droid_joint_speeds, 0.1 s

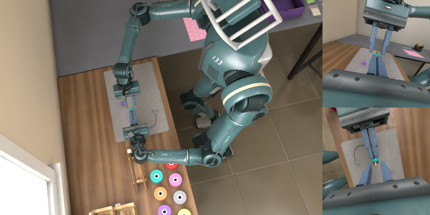R joints 81 19 -86 86 -93 76 -22, 485 16 116, 1 28 -96, 100 -3 1, 27. L joints 27 20 -22 75 -65 76 -86, 486 53 102, -2 -100 -3, -100 2 -1, 3. Torso joints 365. Base. Camera 442 662 1444, -6 -41 -91, -97 24 -4

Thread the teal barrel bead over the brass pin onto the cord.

[0.00, 0.00, 0.00, 0.00, 0.00, 0.00, 0.00, 1.00, 0.00, 0.00, 0.00, 0.00, 0.00, 0.00, 0.00, 1.00, 0.000, 0.000, 0.000, 0.00]
